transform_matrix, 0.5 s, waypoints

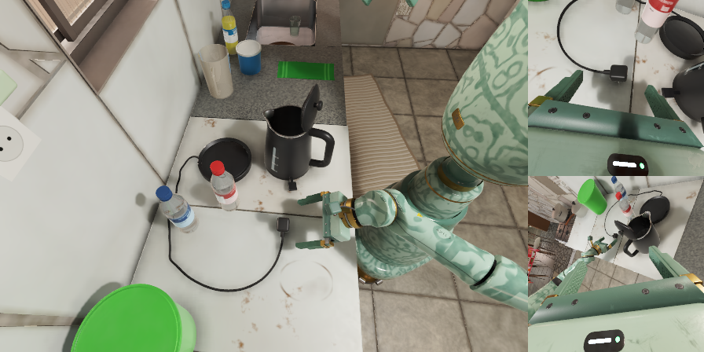R 391 -88 450, 48 61 -64, 51 -78 -36, 110. L 521 271 75, 78 1 -62, 1 -100 0, 110. Camera 566 522 724, 10 -51 -86, -99 -12 -4
right matrix: 0.715 0.512 0.475 0.391 0.153 -0.778 0.609 -0.088 0.682 -0.363 -0.635 0.450; gripper: 0.110
left matrix: 0.624 0.007 0.782 0.521 0.001 -1.000 0.009 0.271 0.782 -0.005 -0.624 0.075; gripper: 0.110

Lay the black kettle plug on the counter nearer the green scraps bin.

right matrix: 0.715 0.513 0.475 0.391 0.153 -0.778 0.609 -0.088 0.682 -0.363 -0.635 0.450
left matrix: 0.624 0.025 0.781 0.548 0.013 -1.000 0.022 0.266 0.781 -0.004 -0.624 0.050; gripper: 0.066
